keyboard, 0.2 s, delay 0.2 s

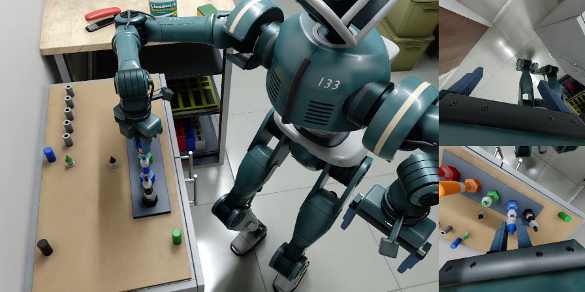R -162 764 628, -1 100 0, 80 1 -59, 18. L 316 663 325, 0 100 0, -71 0 70, 110. Base. Camera 939, 3 77 64, 100 -4 0

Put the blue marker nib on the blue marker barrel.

R> f1 x18
